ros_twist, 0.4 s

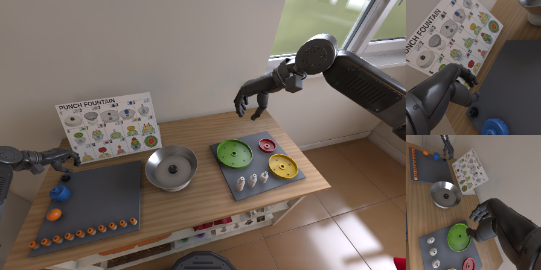R 475 -139 1133, 0 0 -100, 50 87 0, 23, tips 15 28 124, 21 65 125, 4 66 125, -12 66 121, -27 68 109. L 461 560 853, 3 -3 -100, -94 33 -4, 17, tips 16 -31 123, 23 -63 125, 6 -64 124, -10 -40 65, -21 -39 59. Base. Head 0 46. Camera 74 2 1457, 69 0 -72, 0 -100 0

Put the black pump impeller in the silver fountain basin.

right_twist: {linear: {x: 0.000, y: 0.000, z: 0.002}, angular: {x: 0.00, y: 0.00, z: 0.00}}
right_gripper: {position: 0.023}
right_thumb: {thumb_x: 0.000, thumb_y: 0.000, thumb_z: 0.000}
right_index: {index_x: 0.000, index_y: 0.000, index_z: 0.000}
right_middle: {middle_x: 0.000, middle_y: 0.000, middle_z: 0.000}
right_ring: {ring_x: 0.000, ring_y: 0.000, ring_z: 0.000}
right_little: {little_x: 0.000, little_y: 0.000, little_z: 0.000}
left_twist: {linear: {x: -0.015, y: 0.155, z: -0.061}, angular: {x: 0.05, y: 0.07, z: 0.64}}
left_gripper: {position: 0.024}
left_thumb: {thumb_x: 0.000, thumb_y: 0.000, thumb_z: 0.000}
left_index: {index_x: 0.000, index_y: 0.000, index_z: 0.000}
left_middle: {middle_x: 0.000, middle_y: 0.000, middle_z: 0.000}
left_ring: {ring_x: 0.000, ring_y: 0.000, ring_z: 0.000}
left_little: {little_x: -0.002, little_y: -0.001, little_z: -0.001}
cmd_vel: {linear: {x: 0.000, y: 0.000}, angular: {z: 0.000}}
head: {pan: 0.00, tilt: 0.00}
